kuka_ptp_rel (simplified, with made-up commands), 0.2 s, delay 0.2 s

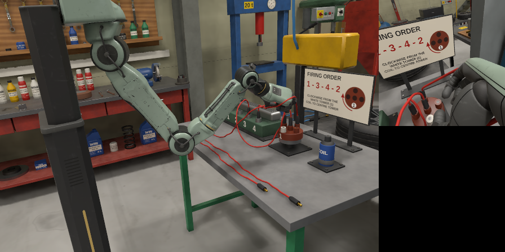R joints 24 26 111 17 -86 43, 722 -156 226, 46 49 -74, 71 -70 -2, 13, tips 22 32 129, 23 77 130, 8 52 89, -14 48 79. Torso joints 602. Base. Camera -153 -1023 575, 43 84 -32, 88 -47 -8

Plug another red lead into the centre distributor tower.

PTP_REL {A1 2.41, A2 -6.03, A3 7.54, A4 5.86, A5 -0.94, A6 -1.26}
GRIP(16.1)
SET_base({forward 0.4, left 0.0, turn_left 0.02})
